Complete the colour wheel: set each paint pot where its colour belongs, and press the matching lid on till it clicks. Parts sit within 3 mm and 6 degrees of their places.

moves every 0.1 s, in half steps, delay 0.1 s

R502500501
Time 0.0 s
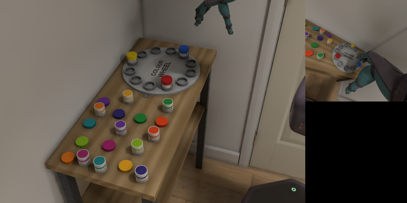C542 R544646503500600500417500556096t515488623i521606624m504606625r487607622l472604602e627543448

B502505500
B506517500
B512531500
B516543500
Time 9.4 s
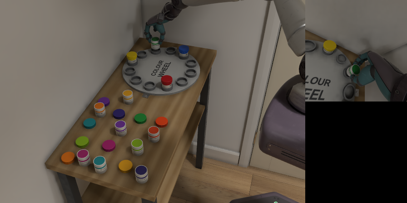C542 R495698568500600500417500556029t515525624i524570625m507570625r490542556l478542551e585613505

hold
R499496496
hold
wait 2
R501506498
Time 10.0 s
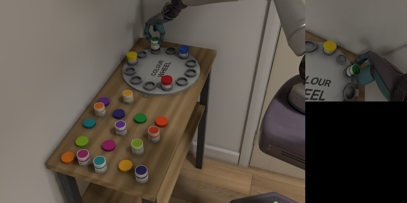C542 R495697568500600500417500556029t515525624i524570625m507570625r490542556l478542551e584612505

R503514497
R503522497
R501520496
R501518498
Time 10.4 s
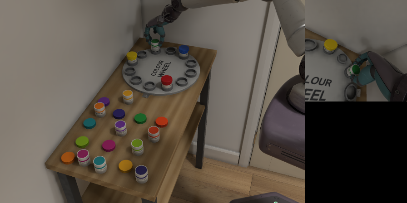C542 R495700568500600500417500556029t515525624i524570625m507570625r490542556l478542551e584613505

R501514498
R501510498
hold
hold
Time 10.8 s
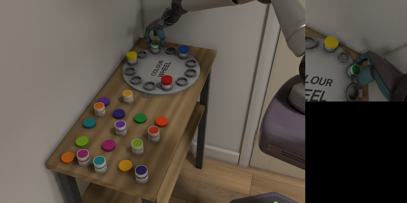C542 R495703568500600500417500556029t515525624i524570625m507570625r490542556l478542551e584615505

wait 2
Rt500510498i500495499m500496499r500501500
Rt500503500i500498500m500499500
Rt500499500i500501500m500501500r500499500
Rt500497500i500503500m500503500r500499500
Rt500495500i500505500m500505500
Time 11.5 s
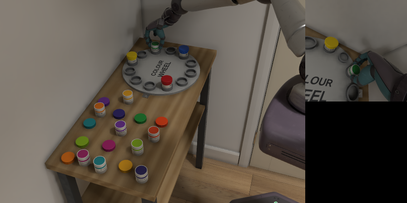C542 R495703568500600500417500556032t514524624i524571625m507571625r490542556l478542551e584615505

Rt500491500i500508500m500508500r500499504l500498504
Rt501493500i500505500m500506500l500499503
Rm500503500r500499507l501498506
Rl501500503
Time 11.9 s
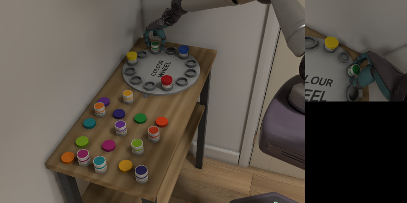C542 R495703568500600500417500556047t515516624i524578625m507578625r490541560l478541554e584616505

Rr500500504l500500503
Rr500500502l500500502
R501496498r500500502
R501494498
R501482498l500500501
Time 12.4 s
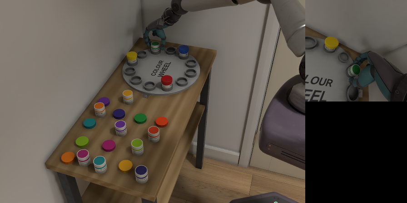C542 R495703568500600500417500556048t515515624i524578625m507578625r490540565l478540558e584615505

R501470496
R499456487
R493450471l501499501
R483454440e500438484
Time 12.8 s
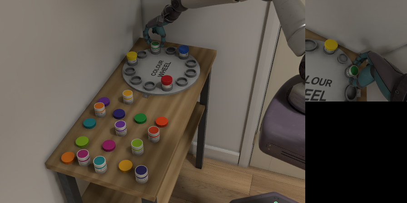C542 R494699567500600500417500556048t515515624i524578625m507578625r490540566l478540559e584612505

R470466409e486426476
R464480389e470420465
R461490384e456420457
R463496382e445424450
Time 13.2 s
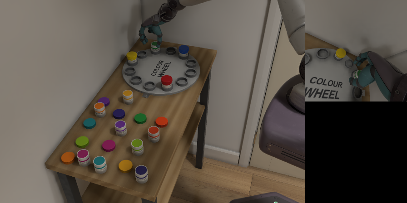C542 R490692554500600500417500556048t515515624i524578625m507578625r490540566l479539560e582599501

R463496382e435428441
R463498382e425432432
R463498382e419436422
R463498382e414442411
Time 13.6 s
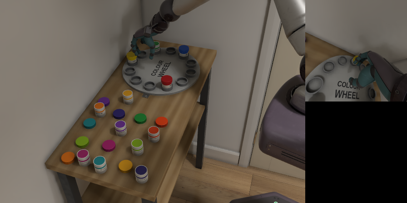C542 R483692532500600500417500556048t515515624i524578625m507578625r490540566l479539560e571585490

R463498382e411450400
R463500384e410458389
R463502384e411468383
R464508387e413480377
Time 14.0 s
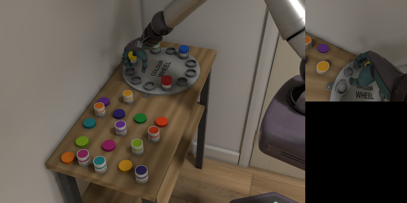C542 R476692511500600500417500556048t515515624i524578625m507578625r490540566l479539560e555575472

R466514394
R476524421
R486528453
R497522481
